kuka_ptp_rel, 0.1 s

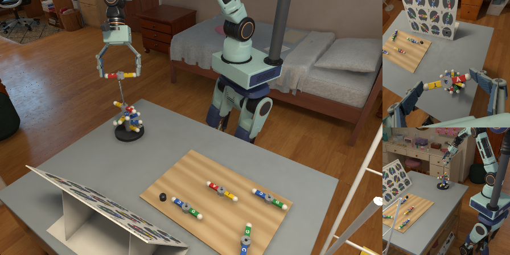R joints -3 30 -26 91 47 64 80, 604 -26 1130, 26 42 -87, 85 -53 0, 127. Torso joints 433. Base. Camera 892 942 1641, -42 -66 -63, -84 55 -2

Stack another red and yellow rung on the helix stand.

PTP_REL {A1 -0.05, A2 0.35, A3 0.07, A4 -0.40, A5 -0.02, A6 -0.09, A7 0.07}
GRIP(111.9)
